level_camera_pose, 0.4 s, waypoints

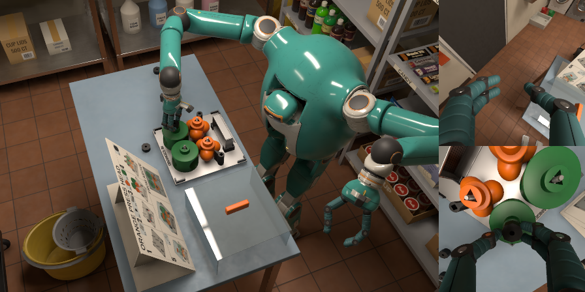R -126 1251 1062, 1 100 2, -42 2 -91, 30, tips 0 -25 146, 12 22 147, -12 22 147. L 331 996 492, -39 74 -55, -82 -1 57, 39, tips 0 29 146, 12 -27 147, -12 -27 147. Base. Camera 1376, 3 79 61, 100 -3 0
R469813515501600502458502409030t500500500i500500500m500500500 L583749373461574445418499557039t500500500i500500500m500500500 B500500500

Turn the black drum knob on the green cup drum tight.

R469813515501600502436502423010t500529487i500480492m500481492 L583749373461574445418499557040
